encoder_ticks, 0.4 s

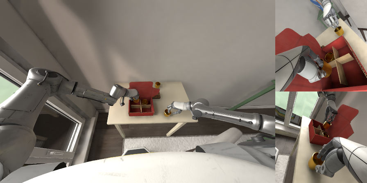R joints 10 73 -56 116 70 -19 -21, 427 -330 77, 2 11 -99, 56 82 10, 22, tips 15 32 134, 26 69 136, 7 70 135, -11 44 71. L joints 70 36 -112 99 5 -20 63, 559 -24 127, 19 -2 -98, -26 96 -7, 0, tips 17 -41 134, 24 -59 135, 2 -56 135, -11 -47 60. Torso joints 900. Base. Head -6 53. Camera 129 -10 799, 60 -6 -80, -10 -99 0
2167,2882,1413,3368,2845,1834,1809,22,15,32,134,26,69,136,7,70,135,-11,44,71,2844,2458,775,3170,2105,1822,2766,0,17,-41,134,24,-59,135,2,-56,135,-11,-47,60,900,0,0,2048,1982,2647

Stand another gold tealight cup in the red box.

2176,2850,1388,3320,2868,1850,1765,16,16,35,134,26,65,136,7,66,135,-11,44,71,2772,2421,790,3079,2048,1854,2771,0,16,-67,122,23,-47,130,6,-41,126,-11,-47,60,900,0,0,2048,1982,2647
